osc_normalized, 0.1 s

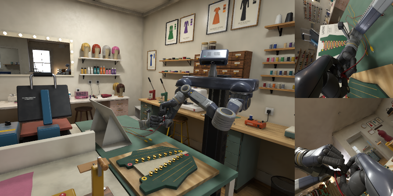R 410 -114 1073, -34 93 13, 83 24 50, 0, tips 18 37 107, 19 57 109, 6 45 63, -10 43 56, -22 42 51. L 417 -123 1074, 50 14 -85, -28 96 -1, 0, tips 18 -34 106, 20 -55 108, 6 -43 66, -10 -40 59, -21 -40 54. Base. Camera 1197 527 1380, -69 -71 -17, -72 69 3

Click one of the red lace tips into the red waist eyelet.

[0.000, 0.000, 0.000, 0.000, 0.000, 0.000, 1.00, 0.000, 0.000, 0.000, 0.000, 0.000, 0.000, 0.000, 0.000, 0.000, 0.000, 0.000, 0.000, 0.000, 0.000, 0.000, 0.000, 0.000, 0.000, 0.000, 0.000, 0.000, 1.00, 0.001, -0.015, -0.017, 0.004, 0.013, -0.017, 0.000, -0.006, -0.006, 0.000, -0.006, -0.003, 0.000, 0.000, 0.000, 0.000, 0.000, 0.000]
